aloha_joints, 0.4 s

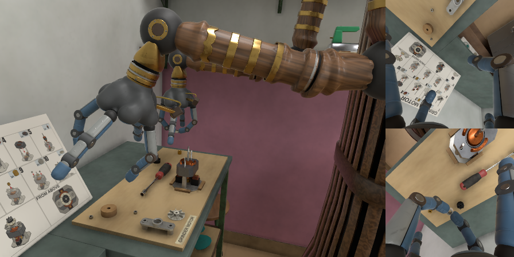R joints -26 1 18 94 -1 -94 -1, 544 -172 157, 0 -1 -100, 99 16 0, 10, tips 0 -14 163, 133 0 169, 0 15 162, -121 0 174. L joints 6 -15 5 118 0 -78 -10, 523 344 246, 41 10 -91, -91 0 -41, 110, tips 0 66 179, 146 0 158, 0 -63 179, -146 0 157. Torso joints 777. Base. Camera 199 815 471, 26 -93 -27, -96 -29 4
[0.113, -0.269, 0.089, 2.062, 0.007, -1.357, -0.172, 0.56, 0.000, 0.066, 0.179, 0.146, 0.000, 0.158, 0.000, -0.063, 0.179, -0.146, 0.000, 0.157, -0.460, 0.020, 0.313, 1.634, -0.015, -1.648, -0.011, 0.05, 0.000, -0.014, 0.163, 0.133, 0.000, 0.169, 0.000, 0.015, 0.162, -0.121, 0.000, 0.174, 0.777, 0.000, 0.000, 0.000]

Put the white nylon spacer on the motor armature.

[0.113, -0.269, 0.089, 2.062, 0.007, -1.357, -0.172, 0.52, 0.000, 0.062, 0.179, 0.144, 0.000, 0.159, 0.000, -0.059, 0.179, -0.145, 0.000, 0.159, -0.558, -0.050, 0.195, 1.733, 0.008, -1.684, 0.291, 0.00, 0.000, -0.012, 0.161, 0.133, 0.000, 0.169, 0.000, 0.011, 0.160, -0.121, 0.000, 0.174, 0.777, 0.000, 0.000, 0.000]
